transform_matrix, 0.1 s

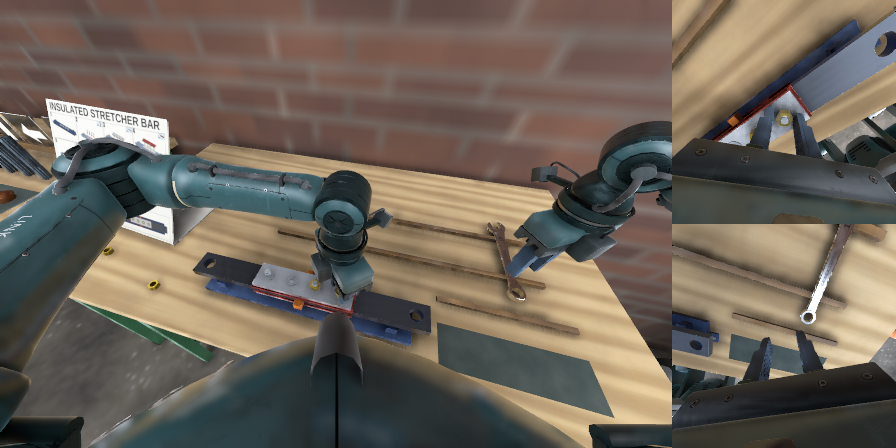R 330 -330 127, 0 0 -100, 26 -97 0, 34. L 314 -8 76, 0 0 -100, -90 -43 -1, 28. Base. Head 0 46. Camera 110 0 459, 70 0 -72, 0 -100 0
right matrix: 0.966 0.257 0.002 0.330 0.257 -0.966 0.001 -0.330 0.003 -0.001 -1.000 0.127; gripper: 0.034
left matrix: 0.427 -0.904 0.005 0.314 -0.904 -0.427 0.003 -0.008 -0.001 -0.006 -1.000 0.076; gripper: 0.028
base: 0.000 0.000 0.000
head: 0.002 0.801

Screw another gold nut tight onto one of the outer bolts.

right matrix: 0.966 0.257 0.002 0.331 0.257 -0.966 0.001 -0.329 0.003 -0.001 -1.000 0.127
left matrix: 0.786 -0.619 0.003 0.314 -0.619 -0.786 0.005 -0.008 -0.001 -0.006 -1.000 0.076
